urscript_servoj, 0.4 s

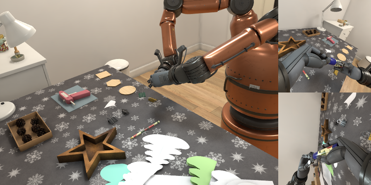R joints 43 69 29 101 122 51 -62, 610 -149 157, 55 70 45, 75 -19 -63, 17, tips 13 24 105, 20 52 105, 5 54 105, -8 37 47. L joints 1 78 21 44 27 49 -19, 630 -108 183, -45 -74 -49, -88 45 13, 0, tips 13 -37 104, 20 -42 105, 4 -40 105, -9 -36 47. Torso joints 98. Camera 1171 569 642, -47 -71 -51, -80 60 -10
servoj([0.7497, 1.2044, 0.5041, 1.7656, 2.1363, 0.8931, -1.0761]) # right
rq_move(203) # right
set_thumb([0.013, 0.024, 0.105]) # right
set_index([0.020, 0.052, 0.105]) # right
set_middle([0.005, 0.054, 0.105]) # right
set_ring([-0.008, 0.037, 0.047]) # right
servoj([0.0229, 1.3661, 0.3630, 0.7646, 0.4663, 0.8618, -0.3267]) # left
rq_move(255) # left
set_thumb([0.013, -0.037, 0.104]) # left
set_index([0.020, -0.042, 0.105]) # left
set_middle([0.004, -0.040, 0.105]) # left
set_ring([-0.009, -0.036, 0.047]) # left
set_torso([0.098])

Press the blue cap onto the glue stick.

servoj([0.7443, 1.2020, 0.5039, 1.7659, 2.1513, 0.8891, -1.0810]) # right
rq_move(249) # right
set_thumb([0.014, 0.037, 0.101]) # right
set_index([0.019, 0.045, 0.103]) # right
set_middle([0.005, 0.045, 0.102]) # right
servoj([0.0236, 1.3637, 0.3636, 0.7703, 0.4669, 0.8528, -0.3279]) # left
set_thumb([0.015, -0.049, 0.099]) # left
set_index([0.018, -0.035, 0.103]) # left
set_middle([0.004, -0.036, 0.102]) # left
